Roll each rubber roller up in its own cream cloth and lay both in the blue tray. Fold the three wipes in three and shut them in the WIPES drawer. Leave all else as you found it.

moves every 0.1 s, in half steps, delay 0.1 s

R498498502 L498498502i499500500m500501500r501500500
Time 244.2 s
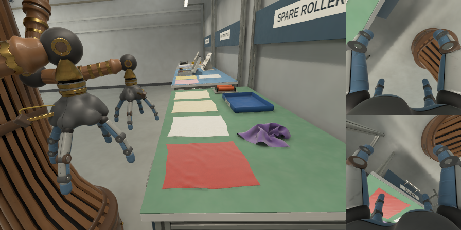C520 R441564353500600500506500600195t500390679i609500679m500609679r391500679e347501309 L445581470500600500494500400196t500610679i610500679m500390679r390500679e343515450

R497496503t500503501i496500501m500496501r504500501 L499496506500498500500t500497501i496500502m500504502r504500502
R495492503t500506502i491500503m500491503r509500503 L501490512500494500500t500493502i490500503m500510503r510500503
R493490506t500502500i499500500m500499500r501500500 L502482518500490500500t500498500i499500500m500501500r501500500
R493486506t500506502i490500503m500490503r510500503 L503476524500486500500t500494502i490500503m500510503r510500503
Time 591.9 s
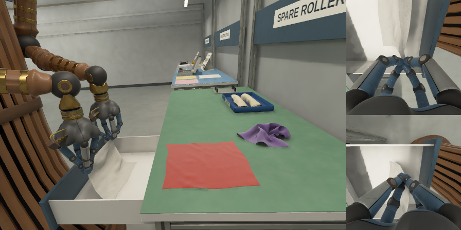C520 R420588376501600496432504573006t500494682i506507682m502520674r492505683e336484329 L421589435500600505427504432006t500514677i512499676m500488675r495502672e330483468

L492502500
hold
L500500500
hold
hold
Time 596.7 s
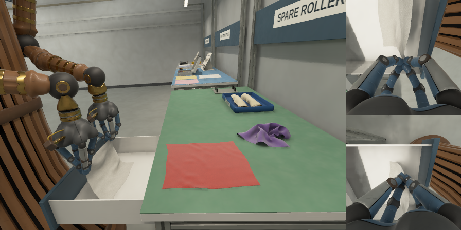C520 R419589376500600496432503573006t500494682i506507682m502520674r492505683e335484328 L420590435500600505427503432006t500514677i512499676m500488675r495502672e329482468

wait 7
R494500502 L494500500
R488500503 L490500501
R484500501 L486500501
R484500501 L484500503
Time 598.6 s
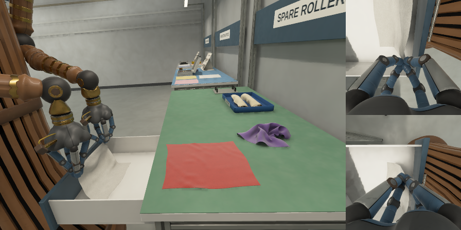C520 R411592376499600495432503573006t500494682i506507682m502520674r492505683e332483326 L412593435500600505427504432006t500514677i512499676m500488675r495502672e324480468

R500520502 L502520500
R506518500 L508518500
R514516499 L514518501
R518516501 L518516501
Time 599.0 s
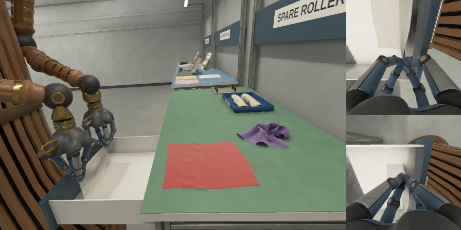C520 R412597376499600495432503573006t500494682i506507682m502520674r492505683e333483327 L413598435500600505427504432006t500514677i512499676m500488675r495502671e326481468

R520514501 L518514499
R518514499 L520514499
R518514499 L518514501
R516514499 L516514501
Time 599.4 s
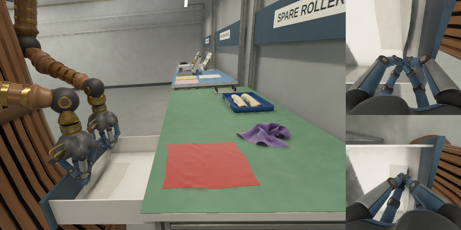C520 R416600376499600495432503573006t500494682i506507682m502520674r492505683e337485330 L417601435500600505427504432006t500514677i512499676m500488675r495502671e331483468

R516514499 L516514501
R516514499 L516512499
R518512501 L516514499
R516512499 L518514501
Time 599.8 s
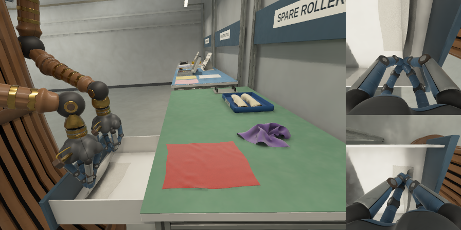C520 R420604376499600495432503573006t500494682i506507682m502520674r492505683e340486332 L421604435500600505427504432006t500514677i512499676m500488675r495502671e336485467

R516514499 L516514501
R516514501 L516514499
R514514501 L514514499
R512516499 L514514499
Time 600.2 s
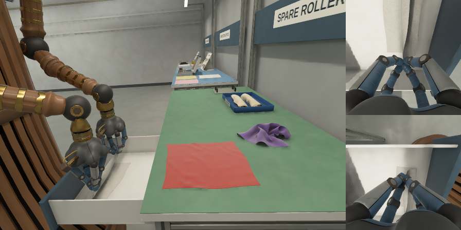C520 R424607376499600495432503573006t500494682i506507682m502520674r492505683e344487335 L424608435500600505427504431006t500514677i512499676m500488675r495502671e341486467

R514516499 L514516499
R512516499 L512516501
R510514499 L508516502
R510512499 L508514500
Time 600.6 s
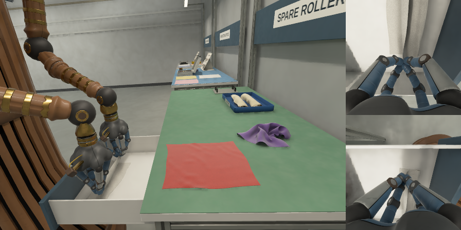C520 R427611376499600495432503573006t500494682i506507682m502520674r492505683e348488337 L428612435500600505427504431006t500514677i512499676m500488675r495502671e345487467

R508512500 L508510500
R506510500 L506510500
R504508500 L504508500
R502506502 L504506500
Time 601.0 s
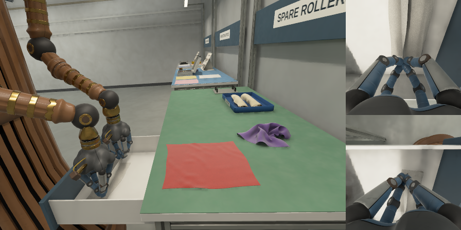C520 R429614375499600495432503573006t500494682i506507682m502520674r492505683e350488339 L430614435500600505427504432006t500514677i512499676m500488675r495502671e349488466

hold
R500500500
hold
hold
hold
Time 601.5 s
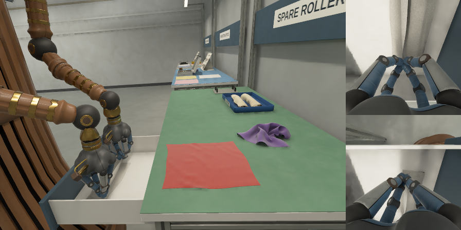C520 R430614376499600495432503573006t500494682i506507682m502520674r492505683e351489339 L430615435500600505427504432006t500514677i512499676m500488675r495502671e350488466

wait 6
R500500500 L500502500
R500502500 L502504498
R502506498502500498500 L502506498
R504506498 L502506498
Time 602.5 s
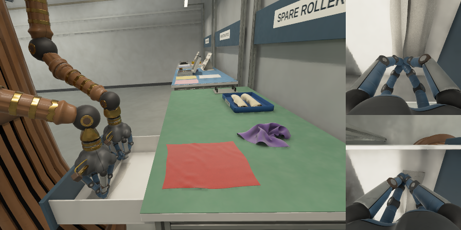C520 R430615375500600495432503573006t500494682i506507682m502520674r492505683e352489340 L431616435500600505427504432006t500514677i512499676m500488675r495502671e351488466

R504506498 L502506498
R504506498 L504506498
R502506498500498500500 L504506498
R500504500 L502504498498502500500
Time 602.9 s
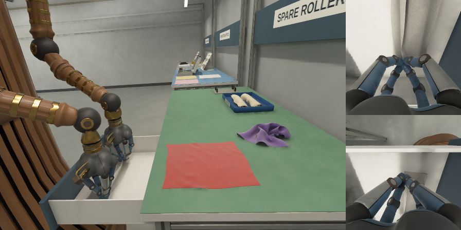C520 R431617375500600496432503573006t500494682i506507682m502520674r492505683e352489340 L432617434500600505427504431006t500514677i511499676m500488675r495501671e353488466

hold
L498500502500500500500
R500498500
hold
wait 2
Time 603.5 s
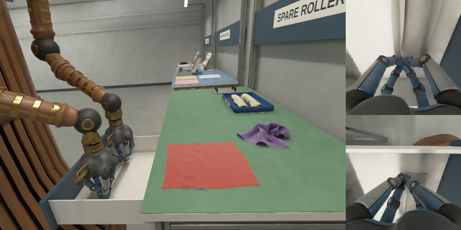C520 R431617375500600496431503572006t500494682i506507682m502520674r492505683e353489340 L432618434500600505427503432006t500514677i511499676m500488675r495501671e353489466

Rt500518490i476496486m498493496r527496485 Lt500491495i489501493m500512493r504499498
Rt500505496i489496493m498498499r513496492 L500498500t500498498i497501497m500503497r496499502
Rt500488498i511496499m498505503r491496498 Lt500509501i510501502m500490502r483499506
Rt500477497i523496497m498509504r479496496 Lt500515502i518501503m500483503r476499507
Rt500479498i523496498m500510505r476495496 Lt500514502i518501504r478499506
Rt500486499i518496499m500506502r482497498 Lt500508501
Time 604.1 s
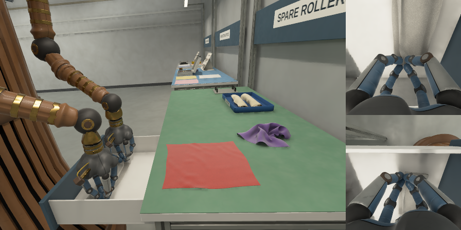C520 R431617375500600496431503572014t500488681i508505680m500522676r490503681e353489340 L432618434500600505427503432015t500519677i515499676m500484676r487501674e354489466

Rr492498500
hold
Rr500500501
R500498500
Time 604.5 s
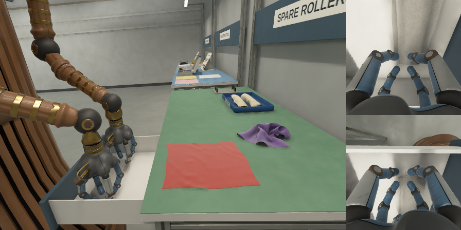C520 R431617375500600496431503572040t500470679i529500679m500530678r470500679e353489340 L432618434500600505427503432039t500530679i530500679m500471679r470500679e354489466

L500498500
hold
R500498502 L500498500
L500498500
R500498500
R500498500 L500498500
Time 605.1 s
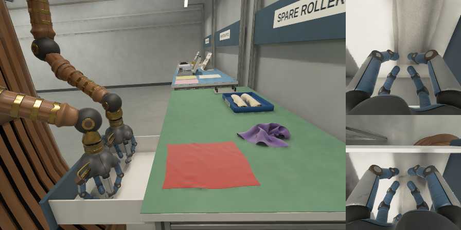C520 R432617375500600496431503572040t500470679i529500679m500530678r470500679e353489341 L432618434500600505427503432039t500530679i530500679m500471679r470500679e354489466

R500498500
R500498500 L500498500
R500496500
R500494500 L500494500
R498490500t500499500i501500500m500501500r499500500 L498490500t500501500i501500500m500498500r499500500
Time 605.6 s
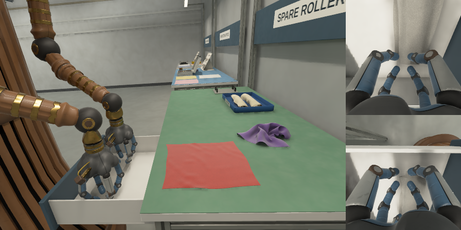C520 R432616375500600496431503572040t500470679i529500679m500530678r470500679e353489341 L433617434500600505427503432039t500530679i530500679m500471679r470500679e354489466

R498486500 L498486500
R498482500t500498500i502500500m500502500r498500500 L500480500t500502500i502500500m500498500r498500500
R498476500 L500476502i501500500
R498472500t500498500i502500500m500502500r498500500 L500472502t500502500i502500500m500498500r498500500
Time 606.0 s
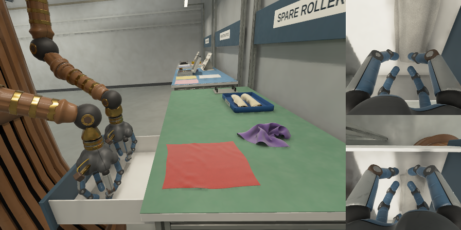C520 R432613375500600496431503572042t500469679i531500679m500531678r469500679e352489340 L433614434500600505427503432043t500531679i531500679m500469679r469500679e352488466

R500468502 L500468500
R502470502 L500470500
R500482500 L500482500
hold
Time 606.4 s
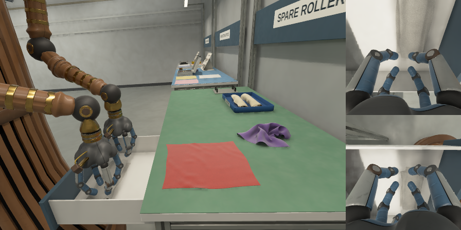C520 R433606375500600496431503572045t500467679i532500679m500532679r467500679e349488338 L433607434500600505427503432046t500533679i533500679m500468679r468500679e348488466

hold
hold
hold
R498486500t500499500i501500500m500501500r499500500 L498488500t500501500m500499500r499500500
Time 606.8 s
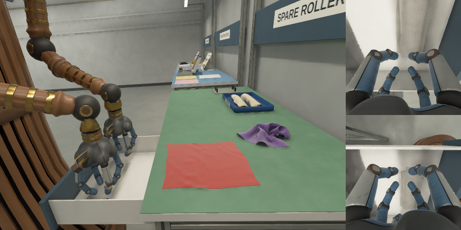C520 R433606375500600496431503572045t500467679i532500679m500532679r467500679e349488338 L433607434500600505427503432046t500533679i533500679m500467679r468500679e348488466

R498474500i502500500m500502500r498500500 L498474500t500502500i501500500m500498500r498500500
R500464500t500499500 L500464498
R502456500t500498500i503500500m500502500r498500500 L502460498t500502500i503500500m500498500r498500500
R506450500 L504454498i502500500
